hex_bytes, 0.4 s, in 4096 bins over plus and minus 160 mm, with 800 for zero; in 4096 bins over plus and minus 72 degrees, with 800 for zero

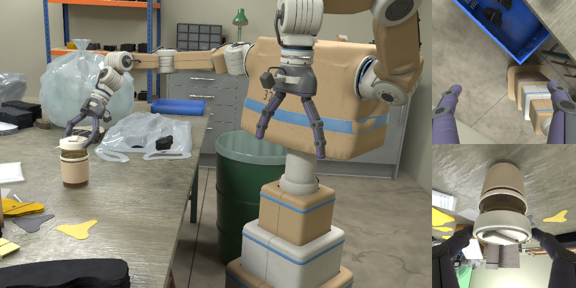R -425 413 1320, -35 77 -54, 84 0 -55, 83, tips 0 -52 146, 0 48 147. L 153 234 806, 0 100 0, -67 0 74, 126, tips 0 75 146, 0 -74 147. Camera 566, 1 29 96, 100 -5 0

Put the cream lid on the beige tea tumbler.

84A7FC85B800800800755800800800800800800800800800800800800000800800800800800800
